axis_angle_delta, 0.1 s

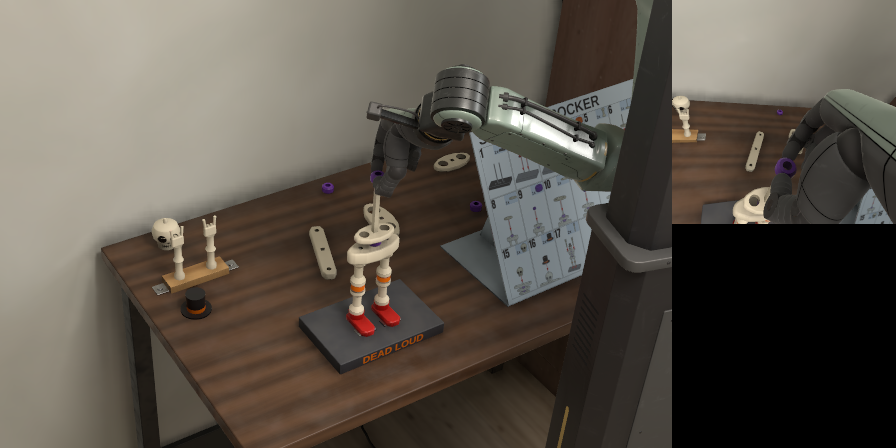R 231 300 285, 7 29 -95, 97 -25 -1, 8, tips 23 36 128, 24 74 131, 8 52 81, -13 50 72. Base. Camera -1049 776 1216, 76 -25 -60, -28 -96 3

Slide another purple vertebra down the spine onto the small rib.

position: 0.0 0.0 -0.4; gripper: 0.6; thumb: 0.0 0.1 -0.1; index: 0.0 -0.3 -0.1; middle: 0.0 0.1 -0.1; ring: 0.0 0.0 0.0
base: 0.0 0.0 0.0
